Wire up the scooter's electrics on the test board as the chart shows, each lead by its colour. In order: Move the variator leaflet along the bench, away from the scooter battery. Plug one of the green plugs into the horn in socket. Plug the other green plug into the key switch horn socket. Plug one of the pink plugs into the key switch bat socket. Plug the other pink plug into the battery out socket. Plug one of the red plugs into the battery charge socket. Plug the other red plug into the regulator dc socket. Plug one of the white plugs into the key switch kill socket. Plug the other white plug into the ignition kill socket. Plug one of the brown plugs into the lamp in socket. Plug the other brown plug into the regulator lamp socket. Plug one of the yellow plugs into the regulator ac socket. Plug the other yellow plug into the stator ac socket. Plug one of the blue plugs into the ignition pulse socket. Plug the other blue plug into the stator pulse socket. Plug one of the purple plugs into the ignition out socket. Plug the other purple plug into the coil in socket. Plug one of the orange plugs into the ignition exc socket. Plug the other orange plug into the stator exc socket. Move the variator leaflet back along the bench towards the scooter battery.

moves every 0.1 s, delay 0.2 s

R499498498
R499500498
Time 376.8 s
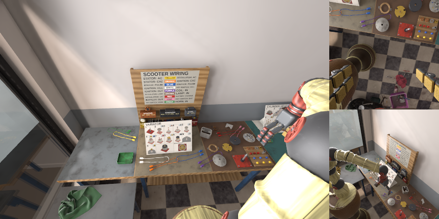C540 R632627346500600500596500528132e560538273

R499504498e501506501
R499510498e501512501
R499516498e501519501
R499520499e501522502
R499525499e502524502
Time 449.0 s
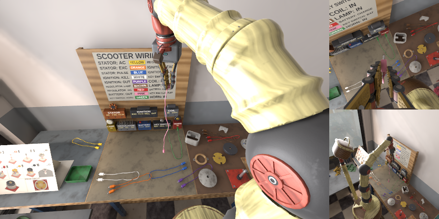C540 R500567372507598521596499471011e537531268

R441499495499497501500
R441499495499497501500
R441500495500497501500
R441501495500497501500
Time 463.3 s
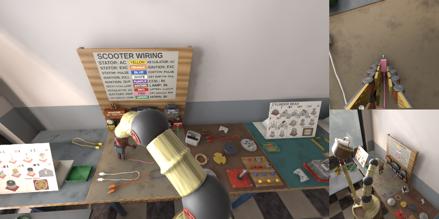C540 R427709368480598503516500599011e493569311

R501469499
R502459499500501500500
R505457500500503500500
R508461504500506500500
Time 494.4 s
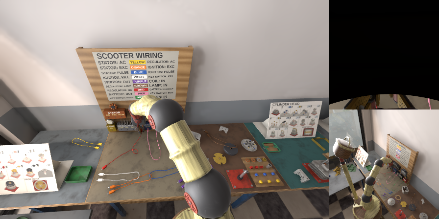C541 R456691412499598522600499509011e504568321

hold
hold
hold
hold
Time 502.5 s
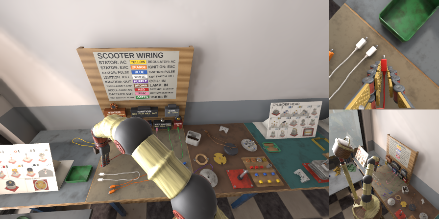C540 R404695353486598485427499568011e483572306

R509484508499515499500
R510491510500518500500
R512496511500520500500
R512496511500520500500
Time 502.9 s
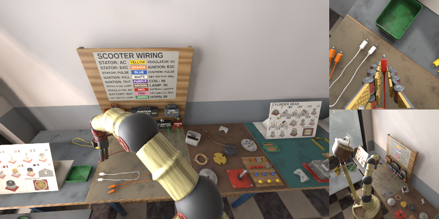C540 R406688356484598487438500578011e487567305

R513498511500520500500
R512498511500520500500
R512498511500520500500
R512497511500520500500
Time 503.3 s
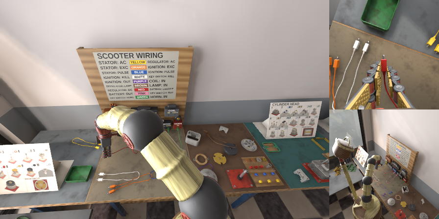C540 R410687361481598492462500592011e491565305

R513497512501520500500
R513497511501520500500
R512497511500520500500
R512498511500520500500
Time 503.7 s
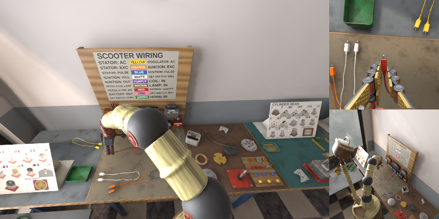C540 R415687366479598498489500599011e494563305

R512498512500520500500
R513498511500520500500
R512497511501521500500
R512497511501521500500
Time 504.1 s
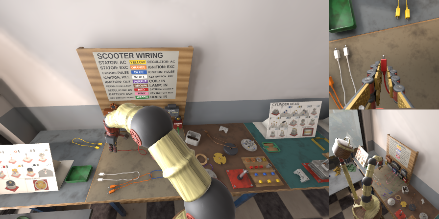C540 R419687371479598503516500599011e496562305

R512497511501520500500
R513498511500520500500
R513498511500520500500
R513498512500520500500
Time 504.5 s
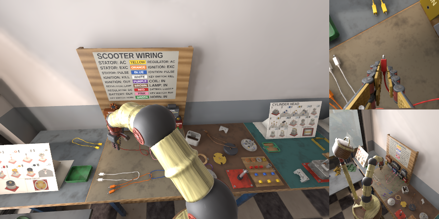C540 R423686375481598510544500590011e497561305

R513497511500520500500
R513497511500520500500
R512497511501520500500
R512497511501520500500
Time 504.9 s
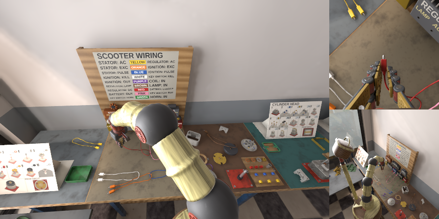C540 R428686380484598514567500574011e498560306

R512498511500521500500
R513498511500521500500
R513498512500520500500
R513497511501520500500
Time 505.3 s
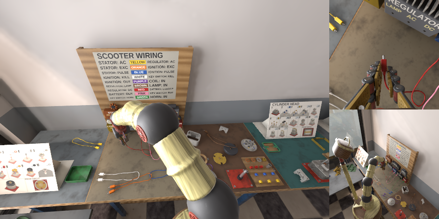C540 R433686386489598519587500549011e499561307

R513497511501520500500
R512497511501520499500
R511499513500518500500
R509501515500515500500
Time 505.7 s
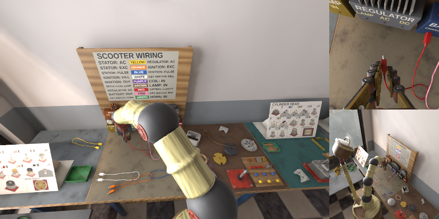C540 R437686390495598522597500524011e499562308

R507505518500511500500
R504507521501507500500
R502508521
R501508519
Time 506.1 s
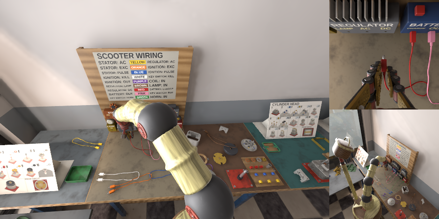C540 R439687397499598522600500508011e497566313

R501505514500500500500
R501502509
hold
R501498500
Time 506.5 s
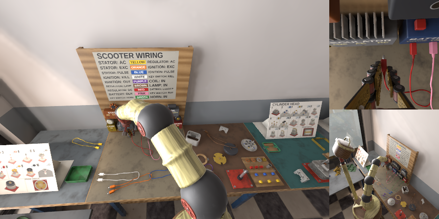C541 R440691404499598522600499506011e496570317

hold
hold
hold
R501499504
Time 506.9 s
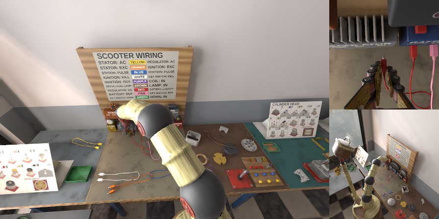C540 R439691404499598522600499506011e496570317

R501498508500499501500
R501498511
R501498511
R501498510501499500500
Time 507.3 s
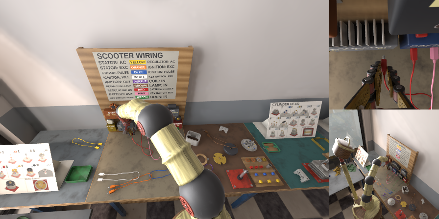C541 R439691407498598522600500507011e496571319

R501498510
R500499512502500500500
R500499517503500500500
R500499519
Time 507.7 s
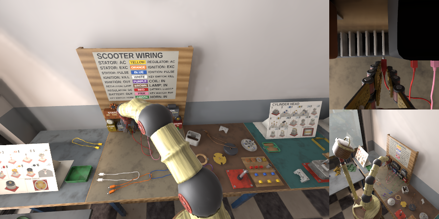C540 R439691411499598522600500508011e495573322

R500499520503500501500
hold
R499500517
R500499508504500501500
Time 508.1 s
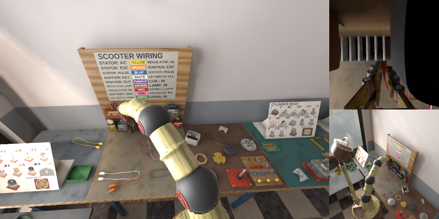C540 R439691415499598521600499508011e494576328

R500499499502500501500
R501498497
hold
hold
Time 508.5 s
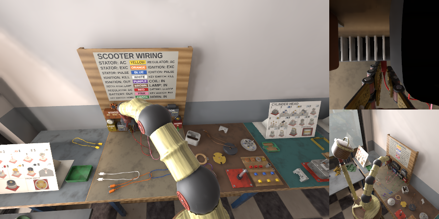C540 R439691412499598522600499509011e495574323

R501498501
R501498504500501500512
hold
hold
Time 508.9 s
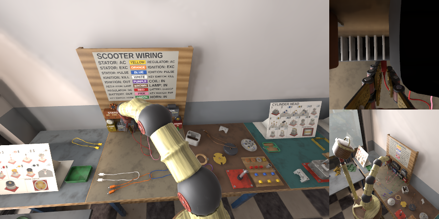C540 R439691412499598522600499508011e495574323

hold
hold
hold
hold
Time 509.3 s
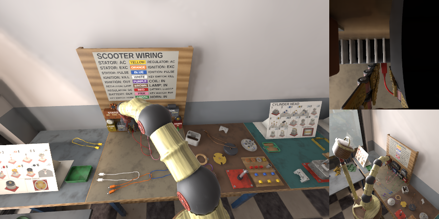C540 R439691413499598522600499508023e495574323

R502495498
R502492495
R502485487
R502480479500499500500
R500476471500497500500
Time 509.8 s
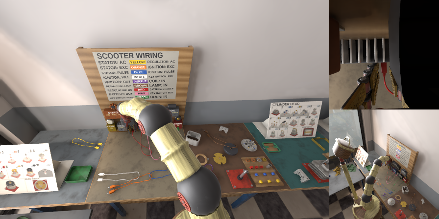C541 R439690411499598522600499508023e496572320

R498479465500495500500
R494485463500491500500
R490491464500487500500
R486496467499483500500
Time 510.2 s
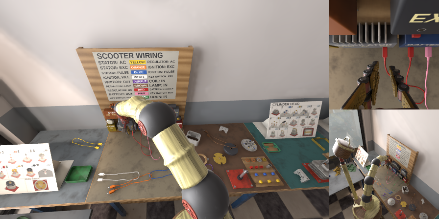C540 R438682400498597522599500513023e499563311

R484500469499481500500
R483502469499480500500
R483501469499479500500
R483501469499479500500
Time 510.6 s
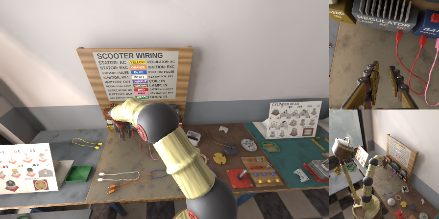C540 R432682386492597521592499539023e499560305

R483501469499479500500
R483502469499480501500
R482501469499480501500
R483501469500480500500
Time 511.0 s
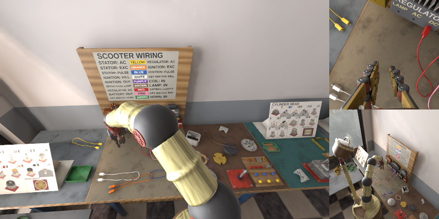C540 R425683375488598517579499561023e497558301

R482501469500479500500
R483502470499479500500
R483502470499479500500
R483502470499480500500
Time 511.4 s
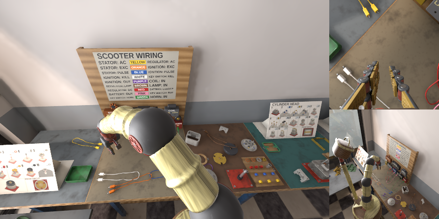C540 R418684363483598513559499581023e495557297

R483501469500480500500
R483501468499480500500
R484501469499479500500
R485501473499481501500
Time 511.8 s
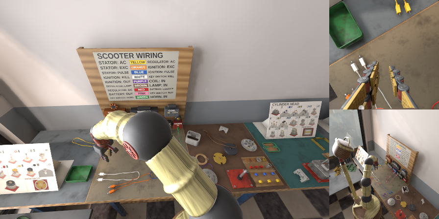C540 R411685351481598508534499594023e493558293

R488501477500484501500
R491500483500489501500
R495499488500493500500
hold
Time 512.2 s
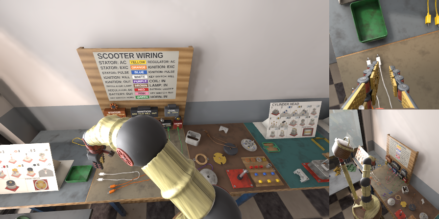C540 R404687340480598502509499600023e491558291

hold
hold
R502505499500498500500
R502514499500496500500
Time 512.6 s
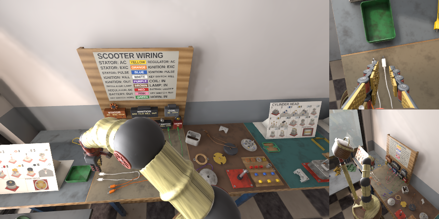C540 R404687339480598502506500600023e490558291

R502527499500494500500
R502534500500493501500
R503536500500494500500
R503532500
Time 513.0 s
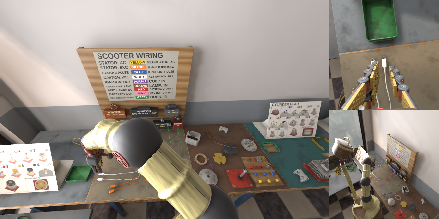C540 R404694339480598500500500600023e486563294

R502525499500499501500
R502518499
R501511500
R502507499
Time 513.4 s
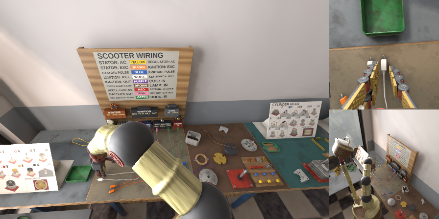C540 R404708339479598499496500600023e483569297

hold
R502503499501500500477
Re492502504
hold
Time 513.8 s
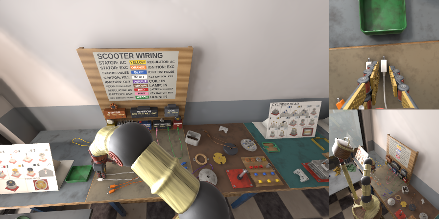C540 R404709339479598499496500600023e482570298

R502503499500500500500
hold
hold
hold
